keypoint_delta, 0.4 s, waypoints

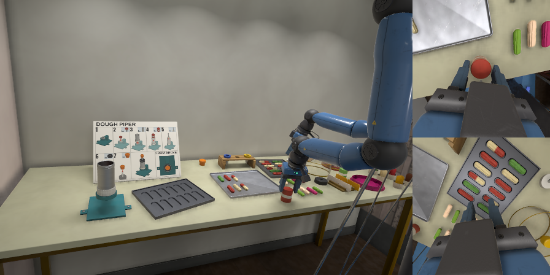R 492 392 1296, -29 94 17, 51 0 86, 32. L 393 460 977, 1 96 28, 100 0 -4, 51. Base. Camera 1298, 2 26 97, 100 -9 0

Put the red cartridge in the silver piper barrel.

L500500500494501501506501500 B500500500
